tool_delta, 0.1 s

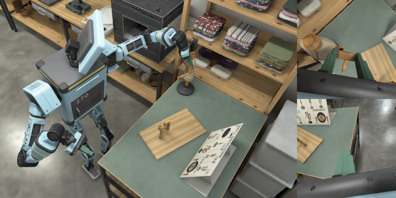R -267 1230 614, 77 58 -25, -31 0 -95, 0. L 325 1158 1269, 50 86 -5, -10 0 -100, 41. Base. Camera 1534, 3 78 63, 100 -3 0

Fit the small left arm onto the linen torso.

R500500500500500500501 L507500513500500500490 B500500500
